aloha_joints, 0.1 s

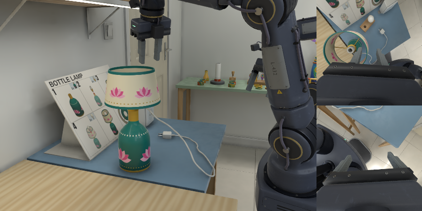R joints 15 -29 32 131 10 64 136, 247 -125 195, 21 29 -93, 79 -61 0, 110. L joints -9 13 -3 65 -8 89 162, 490 247 343, 23 -21 -95, -38 -92 11, 44. Torso joints 399. Camera -24 948 440, 54 -79 -28, -83 -56 -1
[-0.164, 0.227, -0.057, 1.137, -0.141, 1.560, 2.820, 0.40, 0.269, -0.511, 0.557, 2.281, 0.176, 1.110, 2.378, 1.00, 0.399]

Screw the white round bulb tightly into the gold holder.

[-0.198, 0.357, 0.022, 0.985, -0.251, 1.610, 2.783, 0.58, 0.269, -0.510, 0.557, 2.281, 0.176, 1.109, 2.378, 1.00, 0.399]
